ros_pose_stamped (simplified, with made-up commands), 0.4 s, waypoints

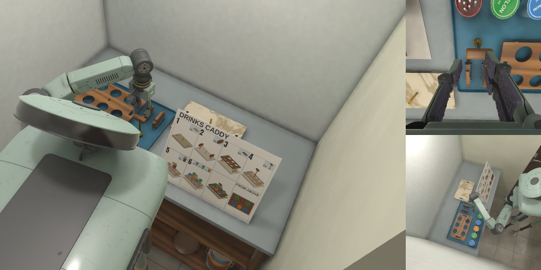R 605 71 180, -1 0 -100, 15 99 -1, 36. Base. Camera -225 -311 1219, 61 9 -79, 30 -94 13
pose: {position: {x: 0.6055, y: 0.0709, z: 0.1805}, orientation: {x: -0.078, y: -0.997, z: 0.002, w: 0.004}}
gripper: {position: 0.0364}
base: {forward: 0.0000, left: 0.0000, turn_left: 0.000}

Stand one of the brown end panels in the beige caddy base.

pose: {position: {x: 0.7124, y: 0.0954, z: 0.0898}, orientation: {x: -0.084, y: -0.996, z: -0.001, w: -0.001}}
base: {forward: -0.0001, left: 0.0003, turn_left: 0.000}
